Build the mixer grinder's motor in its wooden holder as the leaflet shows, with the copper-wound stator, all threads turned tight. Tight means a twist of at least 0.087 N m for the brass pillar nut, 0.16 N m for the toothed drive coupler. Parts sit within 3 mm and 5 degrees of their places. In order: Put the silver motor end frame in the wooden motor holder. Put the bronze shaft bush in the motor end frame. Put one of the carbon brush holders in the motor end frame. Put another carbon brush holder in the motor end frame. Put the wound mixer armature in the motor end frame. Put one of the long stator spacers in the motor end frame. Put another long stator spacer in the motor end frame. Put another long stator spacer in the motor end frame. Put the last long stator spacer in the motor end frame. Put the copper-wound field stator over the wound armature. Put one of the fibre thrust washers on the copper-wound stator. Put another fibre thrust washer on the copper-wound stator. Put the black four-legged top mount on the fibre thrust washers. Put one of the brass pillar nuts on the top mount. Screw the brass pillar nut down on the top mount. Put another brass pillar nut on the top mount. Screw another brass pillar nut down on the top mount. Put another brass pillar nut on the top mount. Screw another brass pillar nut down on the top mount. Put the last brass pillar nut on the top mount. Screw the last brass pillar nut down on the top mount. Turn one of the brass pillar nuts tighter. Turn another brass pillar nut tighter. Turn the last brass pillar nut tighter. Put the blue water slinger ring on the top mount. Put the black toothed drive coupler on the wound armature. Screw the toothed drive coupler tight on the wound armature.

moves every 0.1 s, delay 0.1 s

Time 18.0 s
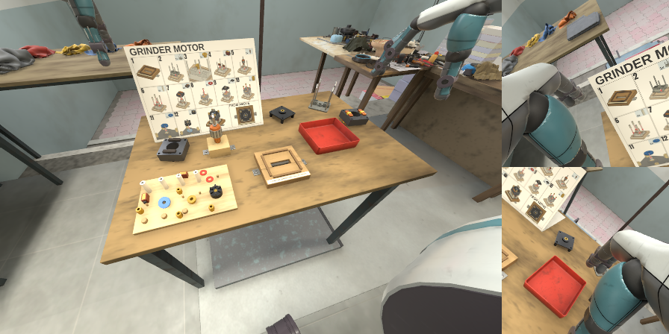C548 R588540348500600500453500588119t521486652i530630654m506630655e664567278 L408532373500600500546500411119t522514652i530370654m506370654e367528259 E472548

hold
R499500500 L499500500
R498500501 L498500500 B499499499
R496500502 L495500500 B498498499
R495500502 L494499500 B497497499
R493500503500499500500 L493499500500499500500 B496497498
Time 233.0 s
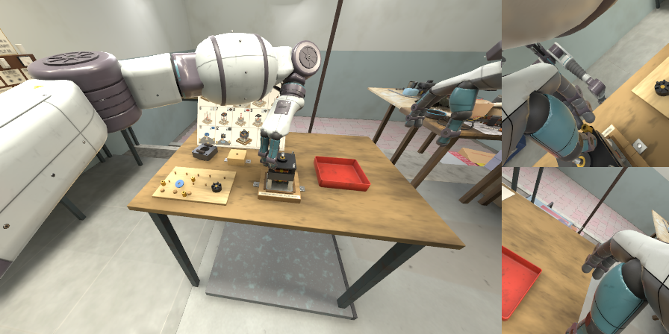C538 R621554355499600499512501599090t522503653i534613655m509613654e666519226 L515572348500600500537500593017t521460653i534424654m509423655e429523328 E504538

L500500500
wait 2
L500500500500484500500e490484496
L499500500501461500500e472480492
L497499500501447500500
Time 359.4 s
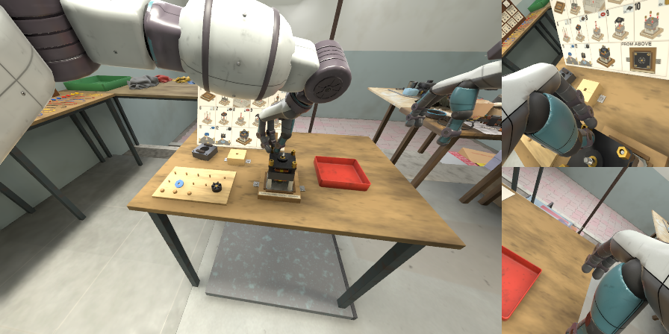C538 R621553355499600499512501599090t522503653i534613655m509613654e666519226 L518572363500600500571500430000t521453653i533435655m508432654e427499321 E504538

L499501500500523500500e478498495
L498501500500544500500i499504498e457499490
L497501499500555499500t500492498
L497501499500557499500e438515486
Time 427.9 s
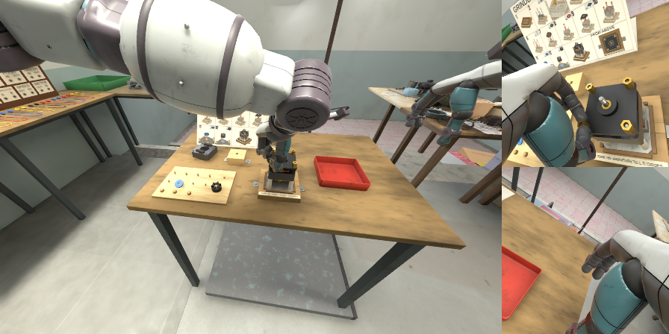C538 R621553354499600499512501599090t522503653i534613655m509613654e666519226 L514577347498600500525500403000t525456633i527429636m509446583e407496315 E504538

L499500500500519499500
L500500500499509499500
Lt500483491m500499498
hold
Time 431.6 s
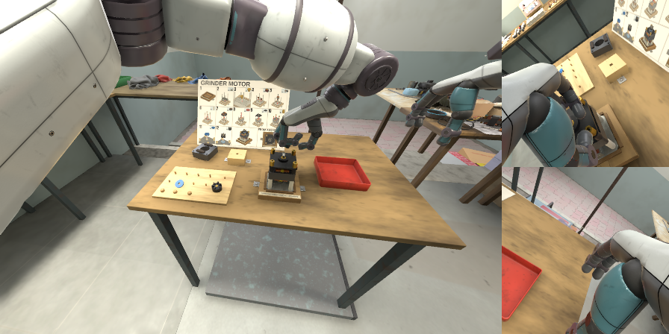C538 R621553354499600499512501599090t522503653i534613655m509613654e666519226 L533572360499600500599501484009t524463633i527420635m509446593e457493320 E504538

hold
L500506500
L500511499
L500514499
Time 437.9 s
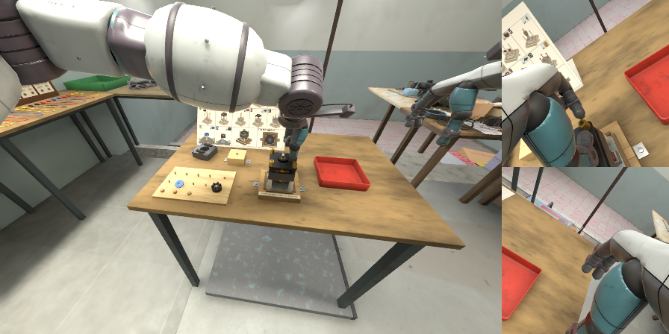C538 R621553355499600499512501599090t522503653i534613655m509613654e666519226 L532576361499600500485500401010t524463633i526420635m509445590e415498318 E504538

L484475497501492499500t500510500i499490500m500500502e489484490
L468485495503487499500e480490489
L455498494504483499500e469509493
L447507494505479498500e465517494
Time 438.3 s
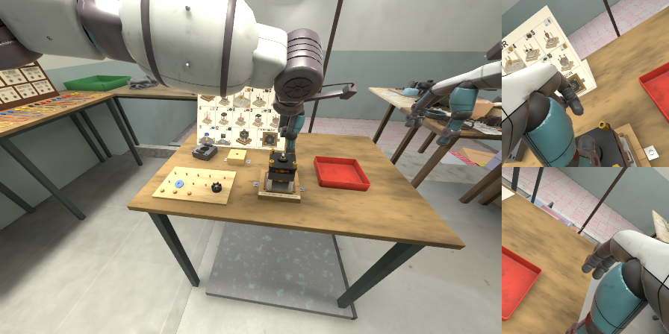C538 R621553355499600499512501599090t522503653i534613655m509613654e666519227 L523568360501600503499503400024t524473633i525411635m509446593e406496315 E504538

L444510494505475497500e469510491
L446510492505473497500e474504490
L449509492505472497500e478504491
L451509493505471496500e480505492
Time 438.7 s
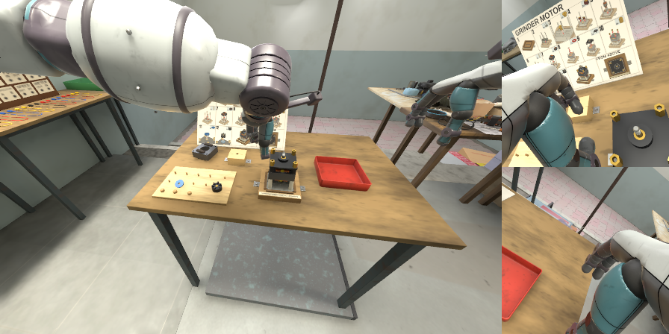C538 R621553355499600499512501599090t522503653i534613655m509613654e666519226 L500571357504599512535510407025t524473633i525410635m509445593e393500310 E504538

L451509494505471495500e480507492
L452509494505472494500e479508491
L452509493505472494500e480504489
L452509493504472493500e478504487
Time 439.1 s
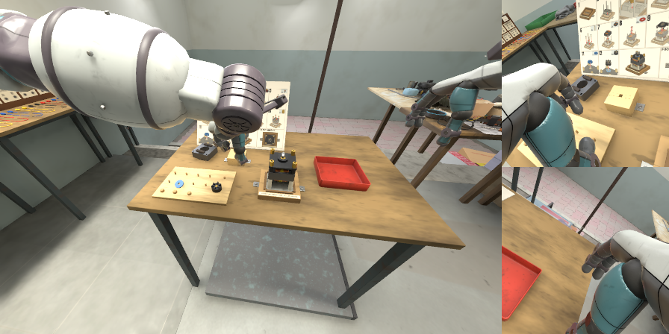C538 R621553355499600499512501599090t522503653i534613655m509613654e666519226 L480575355507597522570511429025t524473633i525410635m509445593e383503306 E504538

L451509493504472492500e474508485
L449510493504472491500e470514483
L447511493503473491500e467518480
L445513494503474491500e462520475
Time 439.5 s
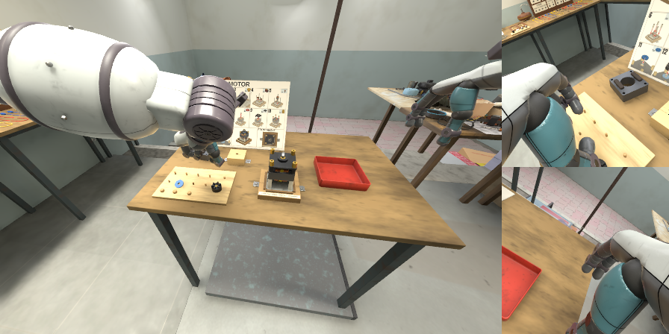C538 R621553355499600499512501599090t522503653i534613655m509613654e666519226 L459578352510594532593503463025t524473633i525410635m509445593e370508298 E504538

L447515493503477491500e463521472
L461520494502483493500
L476523497501488496500
L485525499501491497500e488530496
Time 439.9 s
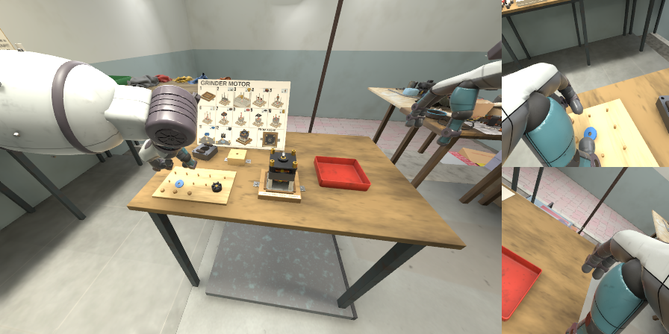C538 R621553355499600499512501599090t522503653i534613655m509613654e667519227 L441585350511592538599492491025t524473633i525410635m509445593e358517289 E504538

Re500501501 L489523500501493497500e488544498
L493522499500495498500e492548500
L496515499500497499500e497534501
Le500517501
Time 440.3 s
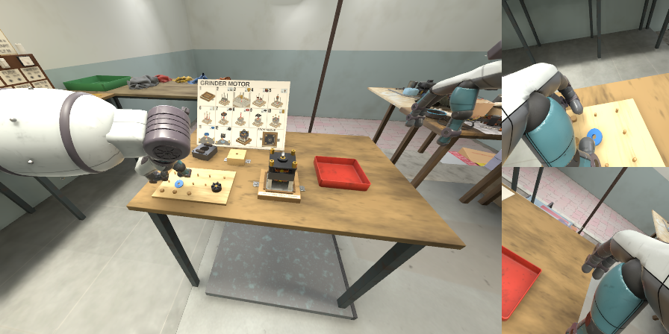C538 R621553355499600499512501599090t522503653i534613655m509613654e666519226 L437594350511591540599488500025t524473633i525410635m509445593e354534288 E504538

hold
hold
L501501501
L501506502501503501500
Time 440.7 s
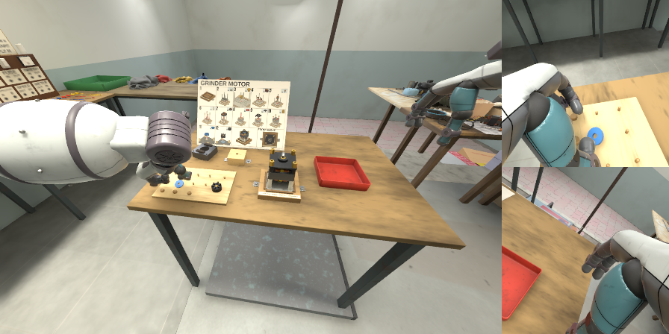C538 R621553354499600499512501599090t522503653i534613655m509613654e666519227 L436595350511591540599488501025t524473633i525410635m509445593e354535288 E504538

L501511504501507503500
L502516505501509504500
L503519507502509504500
L503517506
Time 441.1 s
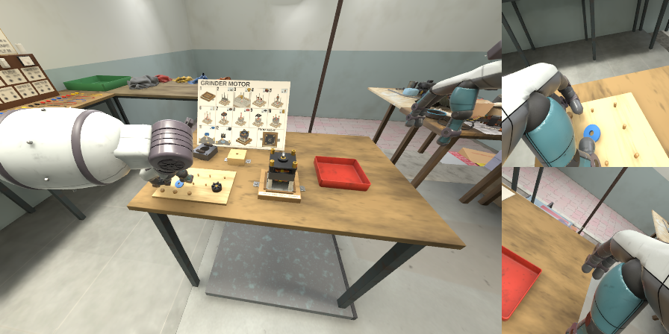C538 R621553355499600499512501599090t522503653i534613655m509613654e666519227 L437599351511591540599492492025t524473633i525410635m509445593e354536289 E504538

L501512505
L501505503
hold
L500500499
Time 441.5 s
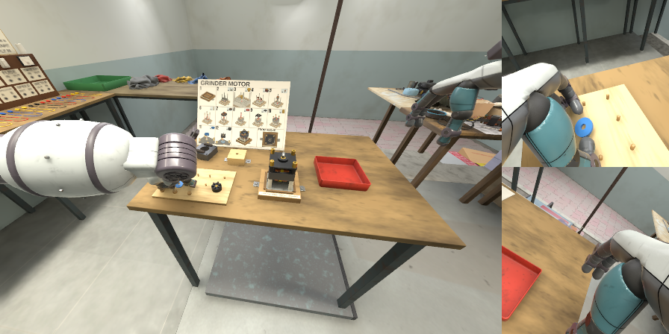C538 R621553354499600499512501599090t522503653i534613655m509613654e666519226 L438604353511591541599494488025t524473633i525410635m509445593e355539290 E504538

Lt500498500i500502500
Lt500495500i500505500
hold
Li501505500
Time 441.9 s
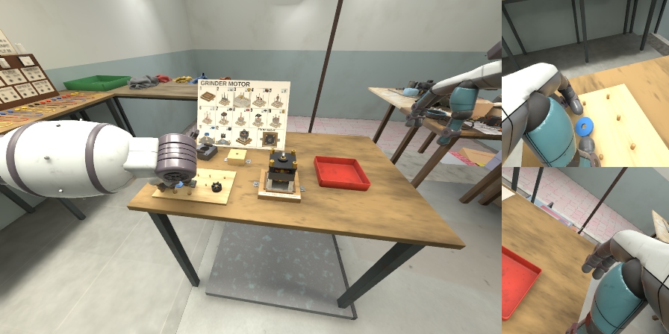C538 R621553354499600499512501599090t522503653i534613655m509613654e666519226 L438604353511591541599494488021t524471633i525413635m509445593e355539290 E504538

Lt500498500i501505500
Li501505500
Lt500498500i501505500
Lt500497500i500505500
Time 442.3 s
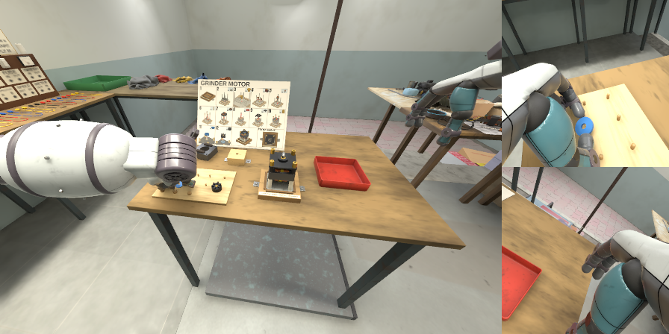C538 R621553354499600499512501599090t522503653i534613655m509613654e666519226 L438604353511591541599494488015t524468633i526419635m509445593e355539290 E504538

Lt500496500i500505500
Lt500496500i500505500
Lt500500499i500501499
Lt500498498i500502498m500500496
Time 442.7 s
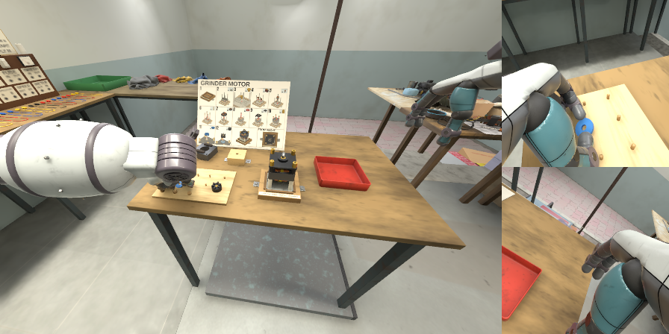C538 R621553355499600499512501599090t522503653i534613655m509613654e666519227 L438604353511591541599494488011t524465634i526423636m509445593e355539290 E504538

hold
Lt500496499i500503499m500501496
Lm500500496
Lm500500496
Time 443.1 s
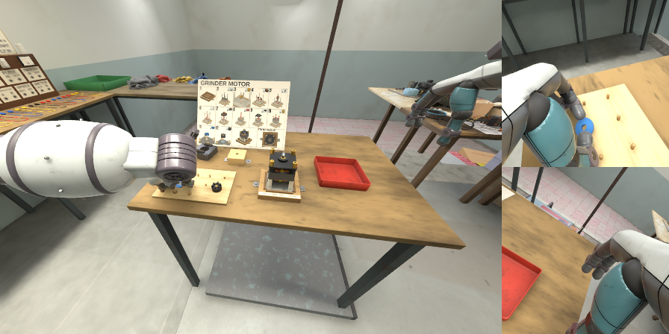C538 R621553354499600499512501599090t522503653i534613655m509613654e666519226 L438604353511591541599494488010t524465633i526423635m509446589e355539290 E504538

Lm500500496
L500499501m500500496
L500493501
L502485500499501500500m500499497e501490500
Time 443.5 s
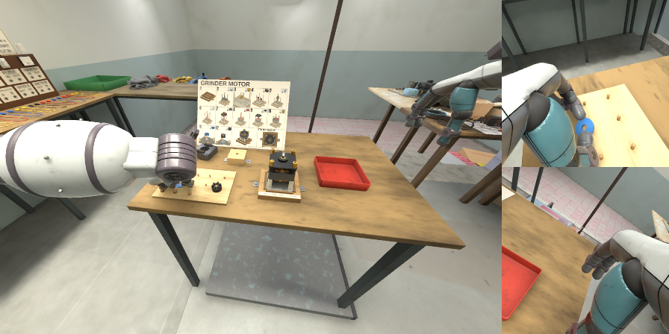C538 R621553354499600499512501599090t522503653i534613655m509613654e666519226 L438604353511591541599494488010t524465633i526423635m509446583e355538289 E504538

L510474500498501501500e507484507
L521467500497500501500e517481517
L535470501496500501500e529482528
L547475502494501502500e543468536
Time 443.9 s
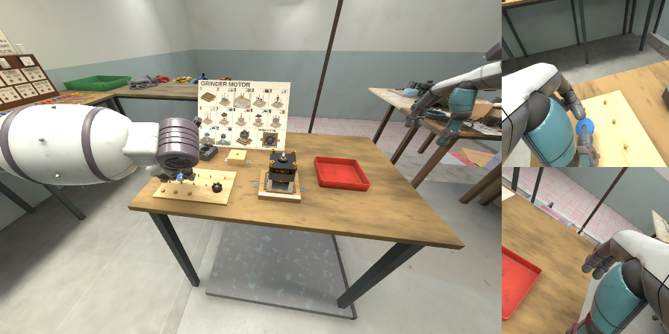C538 R621553355500600499512501599090t522503653i534613655m509613654e666520227 L444593353510592538599494488010t524465633i526423635m509445581e361532296 E504538

Re500500500 L553478502493501502500e552452536
L554477501493501502500e558439530
L553478500492501502500e560442524
L552477501491501503500e561447519
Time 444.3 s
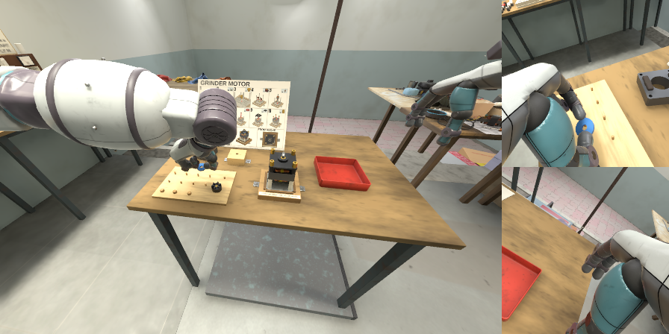C538 R621553355500600499512501599090t522503653i534613655m509613654e666519227 L465584353508595530599496487010t524465633i526423635m509445581e384509309 E504538

L552478501491501503500e560456515
L553479502491501502500e556468513
L553479501491501502500e558470509
L552479501491501502500e557474507
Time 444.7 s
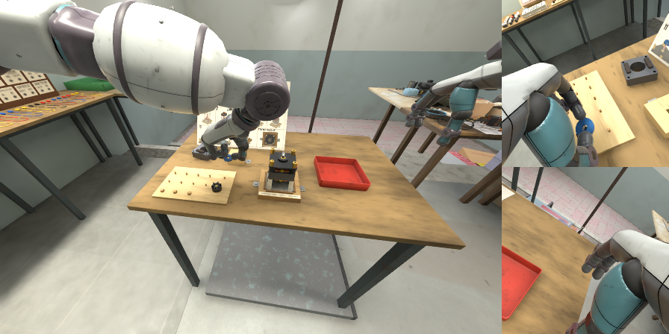C538 R621553354500600499512501599090t522503653i534613655m509613654e666519227 L487575353504598517599498486010t524465633i526423635m509445581e410493315 E504538

L552478501492501501500e558473502
L552479501493501501500e558475499
L551480501494501501500e554485500
L548483501495500501500e548495502
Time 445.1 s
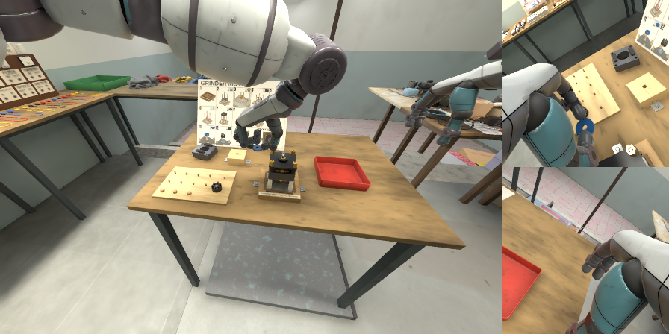C538 R621553355500600499512501599090t522503653i534613655m509613654e666519227 L509566353501600506599500485010t524465633i526423635m509445581e434484315 E504538

L537497501497500501500
L526510500498501500500
L513518500
L504517501
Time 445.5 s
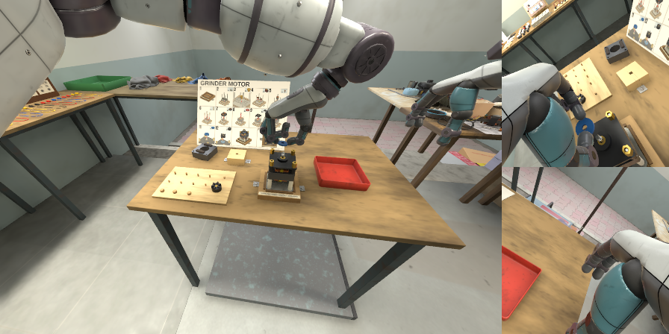C538 R621553354499600499512501599090t522503653i534613655m509613654e666519227 L524566353500600500599500485010t524465633i526423635m509445581e446487317 E504538

L500511500500500500500
hold
hold
L498501500504500497500
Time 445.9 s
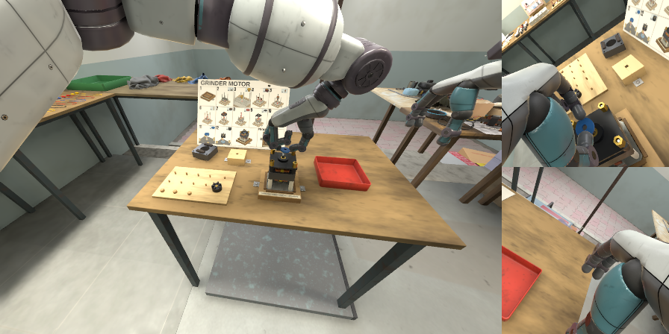C538 R621553354499600499512501599090t522503653i534613655m509613654e666519226 L524570353500600500599500485010t524465633i526423635m509445581e447488318 E504538

L497503500507500495500
L497502500505500496500
hold
hold
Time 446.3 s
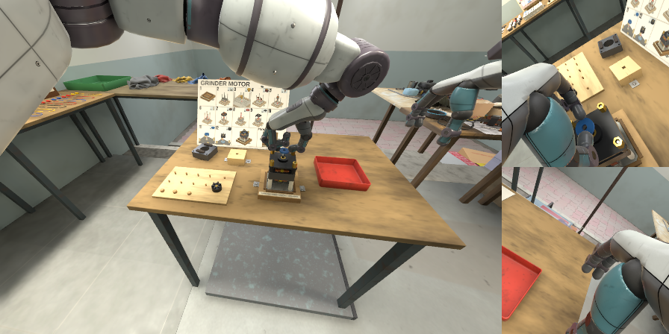C538 R621553355499600499512501599090t522503653i534613655m509613654e666519227 L524570353505600507599497485010t524465633i526423635m509445581e443488318 E504538

L501501500
hold
hold
L500502500
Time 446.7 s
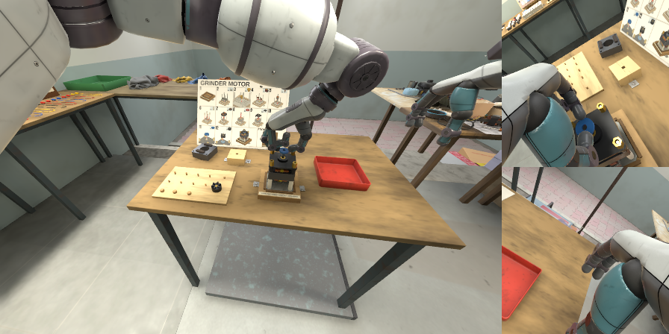C538 R621553354499600499512501599090t522503653i534613655m509613654e666519226 L524570353505600507599497485010t524465633i526423635m509445581e443488318 E504538

L500505501
L500506501
L500505501
L500503500
